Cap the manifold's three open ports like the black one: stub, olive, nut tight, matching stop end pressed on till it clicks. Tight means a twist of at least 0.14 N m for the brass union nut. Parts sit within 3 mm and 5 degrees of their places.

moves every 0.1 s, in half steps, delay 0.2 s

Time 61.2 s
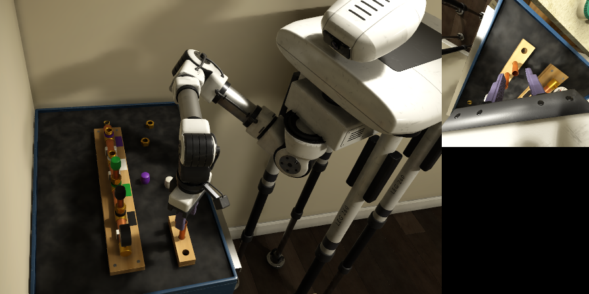C543 R510707398500600499455499411043e506661488

R497532501
R500530500
R500524500
R500514500
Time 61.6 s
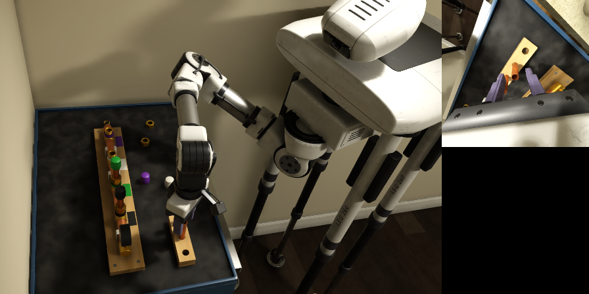C543 R510714398500600499455499411043e505664489

hold
hold
R500498500500500500460
R500500500500500500460
R500500500500500500460
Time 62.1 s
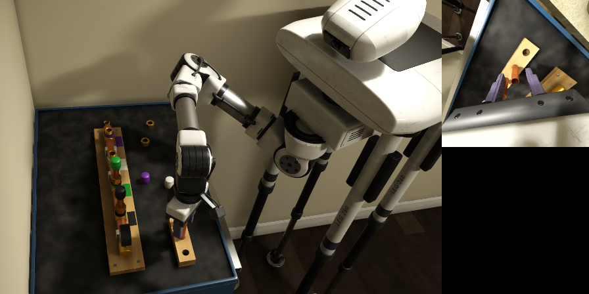C543 R510715398500600499455499411043e505664489

R500500500500500500461
hold
hold
hold
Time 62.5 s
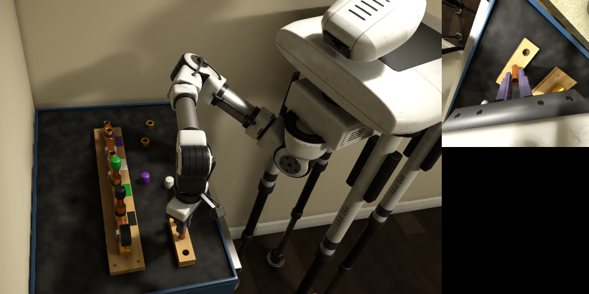C543 R510715398500600499455499411013e505664489

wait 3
R500480500500496500500
R500456500500492500500
R499428502502488501500
R496410505502482501500e508472492
R485402515500478500500e509480499
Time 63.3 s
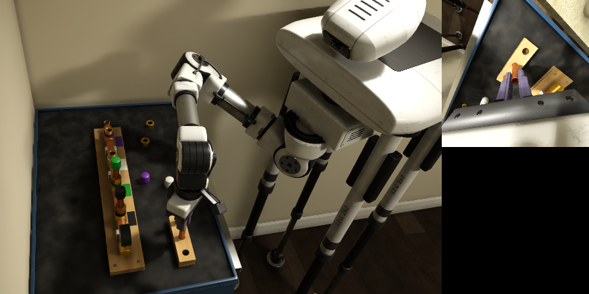C543 R510708399500600499459499409013e506661488

R472408532500474500500e510490513
R453430552500474500500
R438458567501474498500e521502543
R429486577501476498500e528504553
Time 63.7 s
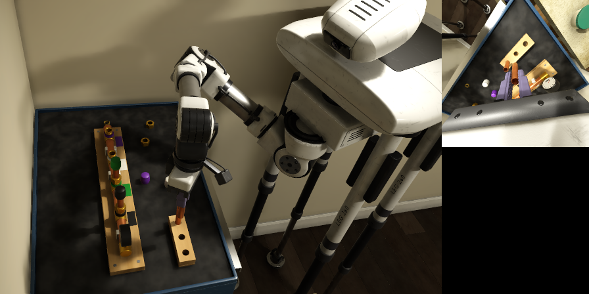C543 R504686405499600499478499403013e508658491

R426504580502478501500e535502558
R426512580501480503500e534504553
R427514578499482502500e535500547
R428516579500482500500e531500539
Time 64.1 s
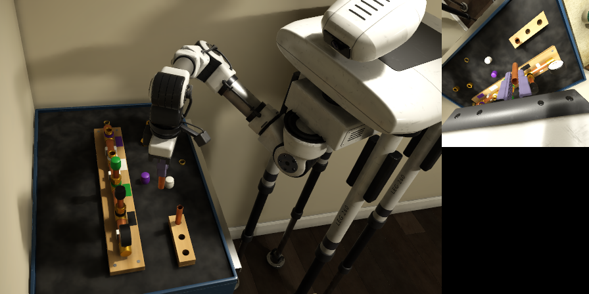C543 R490685420500600499493499400013e515659503

R426514580502480501500e519512532
R427514578500480500500e516508524
R427516576500480500500e517498518
R430516575501482503500e511506515
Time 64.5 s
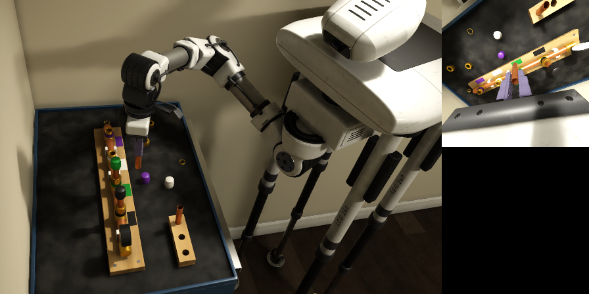C543 R471689439500600499509499400013e520661510

R437516569501482503500
R457524547500486500500
R477530523500490500500
R491520507
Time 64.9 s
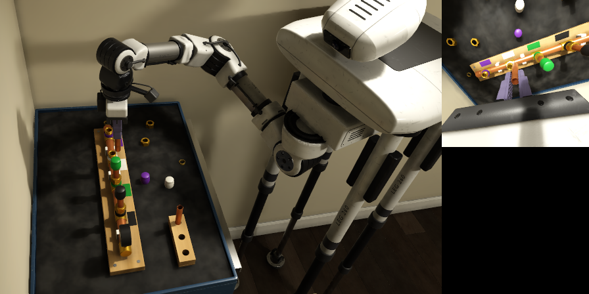C543 R458693453500600499522499402013e521664512

hold
hold
hold
hold
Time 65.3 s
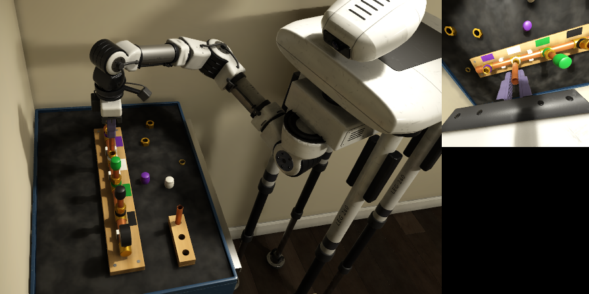C543 R457695454499600500524500403013e520665513

R501510498e504496502
R500520496e506494502
R501522498e507492503
R500520500e507492503
R500520500
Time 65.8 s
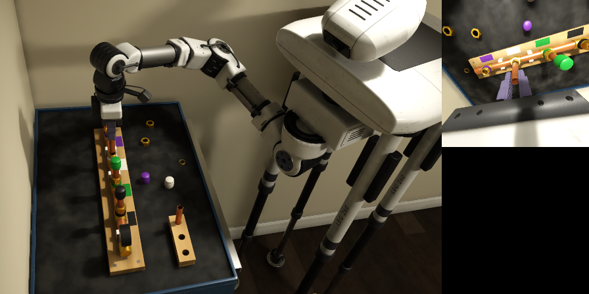C543 R457698454499600500524500403013e521664513

R500518500
R500512500
hold
hold
